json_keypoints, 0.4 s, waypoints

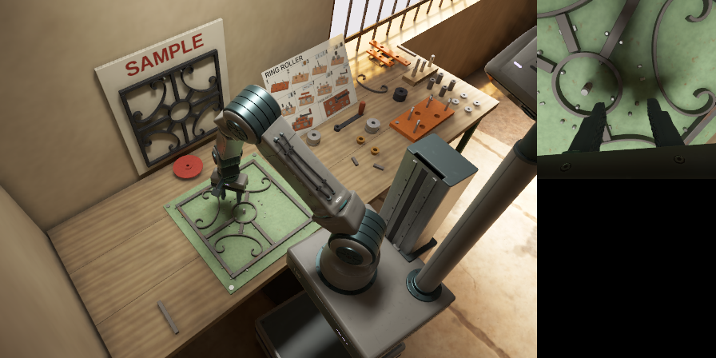R 189 -430 67, 0 -2 -100, 68 -73 1, 44. Base. Camera 481 274 1134, -33 -52 -79, -85 53 0
{"arm": {"points": [188.9, -427.3, 186.6, 167.3, -406.0, 66.1, 211.0, -453.1, 67.1]}, "base": [0.0, 0.0, 0.000]}

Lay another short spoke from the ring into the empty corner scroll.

{"arm": {"points": [53.3, -398.0, 189.4, 40.3, -369.6, 69.1, 59.0, -431.0, 69.8]}}
